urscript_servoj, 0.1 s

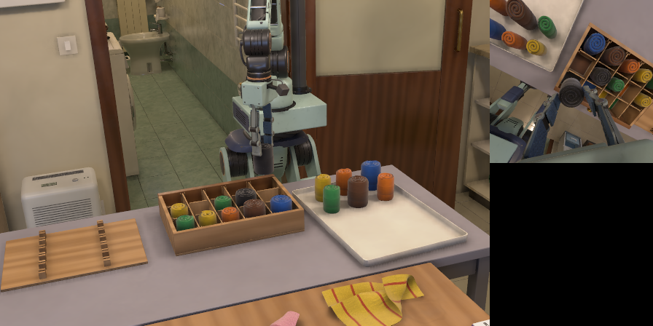R joints 23 14 0 113 0 53 -68, 419 -164 185, 0 1 -100, 71 -71 0, 56. Torso joints 373. Base. Camera 1948 -633 801, -89 24 -39, 28 96 -5
servoj([0.4082, 0.2506, 0.0061, 1.9668, 0.0055, 0.9254, -1.1895])
rq_move(151)
set_torso([0.373])
set_base([0.000, 0.000, 0.0000])

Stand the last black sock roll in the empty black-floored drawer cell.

servoj([0.4079, 0.2569, 0.0046, 1.9712, 0.0013, 0.9138, -1.1887])
rq_move(160)
set_base([0.000, 0.000, -0.0001])
